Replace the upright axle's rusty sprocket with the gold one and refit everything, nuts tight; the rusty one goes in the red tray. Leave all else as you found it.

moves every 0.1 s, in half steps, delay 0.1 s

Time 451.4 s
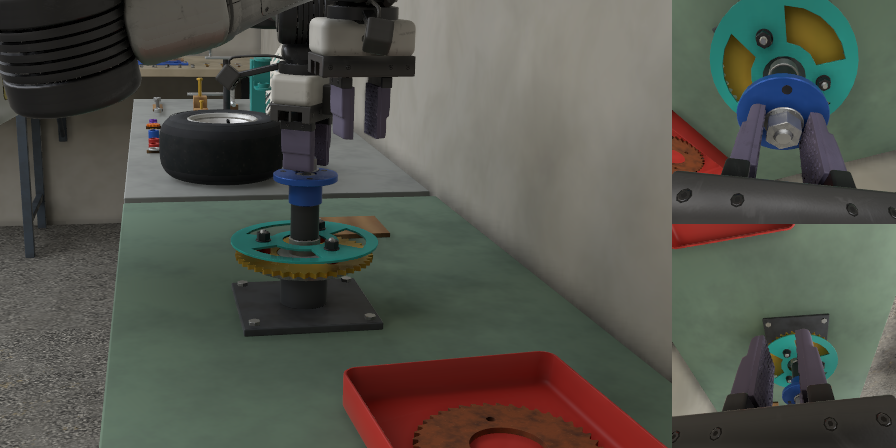C515 R509537477500600500405500470023e452511422 L494556525500600500539500592036e477506605

L498500500500492500500
L500500500500454500500
L500500500500412500500
L500500500500394500500e500496498
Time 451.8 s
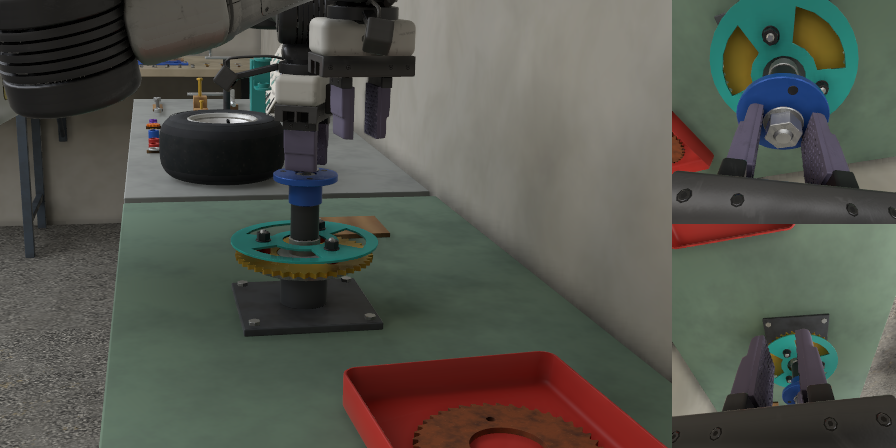C515 R509537477500600500405500470023e452511422 L494556525500600500505500600036e477507605

L500500500500390500500
L500500500500390500500
Re500502500 L500502500500390500500e500496498
L500500500500390500500
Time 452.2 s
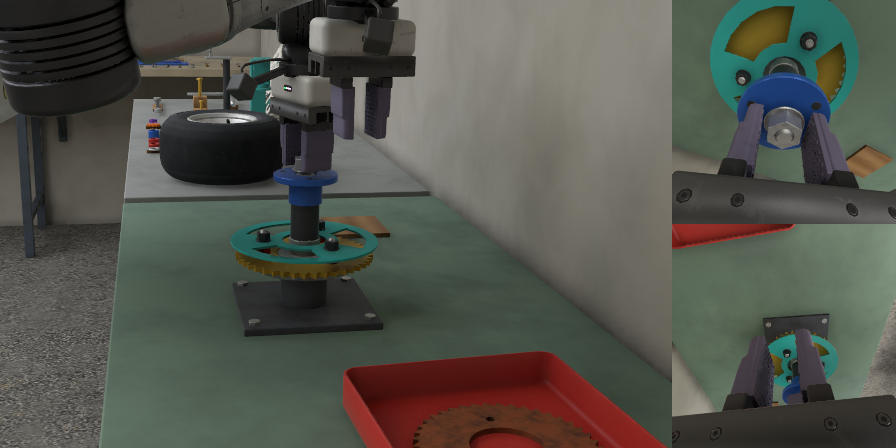C515 R509537477500600500405500470023e452511422 L494556525500600500430500571036e477506605

L500498500500390500500
L500500500500390500500e500496498
Re500500500 L500500500500390500500
L500498500500390500500
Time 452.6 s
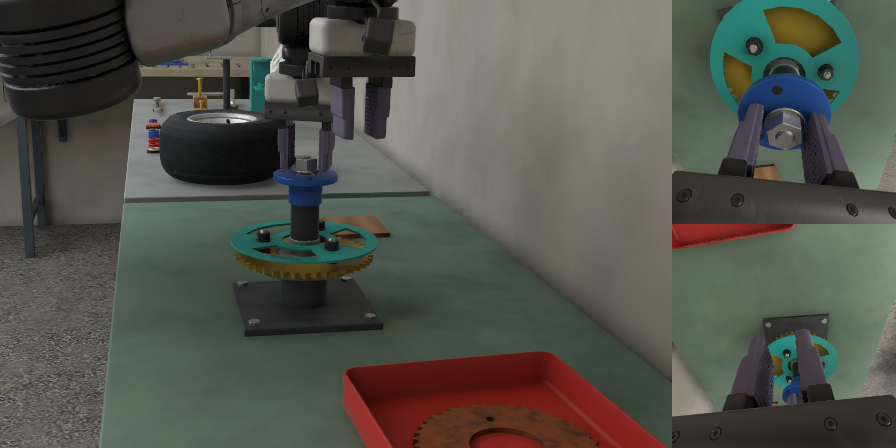C515 R509537477500600500405500470023e452511422 L494556525500600500400500495036e477505604

L500500500500392500500
L500502500500390500500
L500500500500390500500
L500500500500390500500e500498500
